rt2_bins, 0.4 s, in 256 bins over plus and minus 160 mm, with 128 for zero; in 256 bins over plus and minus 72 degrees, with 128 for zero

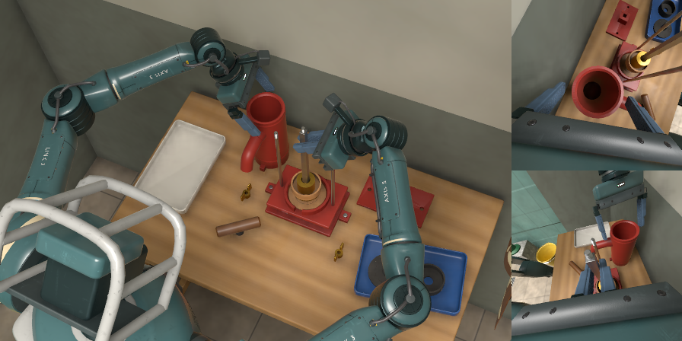R 548 -4 256, -14 78 -61, 98 18 0, 12. L 610 148 184, 16 -42 -89, -94 -35 0, 110. Base. Camera -92 -484 1532, 36 35 -86, 58 -81 -9

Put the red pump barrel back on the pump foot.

0 128 128 128 128 128 128 255 130 123 121 128 128 128 0 128 128 128
